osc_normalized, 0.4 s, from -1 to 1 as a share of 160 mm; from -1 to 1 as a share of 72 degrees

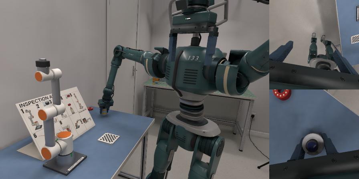R 172 -656 833, -6 -42 -91, -99 15 -1, 43. L 351 192 1322, 0 0 -100, 0 -100 0, 110. Base. Camera 778 482 1348, -61 -76 -25, -79 62 4

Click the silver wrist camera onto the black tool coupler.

[0.152, 0.154, 0.488, -0.006, 0.001, 0.144, 0.45, 0.000, 0.000, 0.000, 0.000, 0.000, 0.000, -1.00, 0.000, 0.000, 0.000]
